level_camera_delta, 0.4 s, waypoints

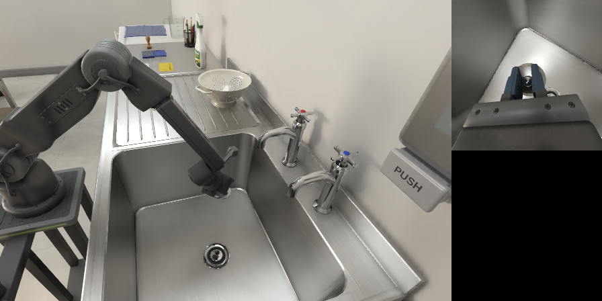R 11 598 554, 32 79 53, 85 1 -53, 19. Camera 803, 2 64 77, 100 -4 0

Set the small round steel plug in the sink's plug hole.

R440607414500506498481
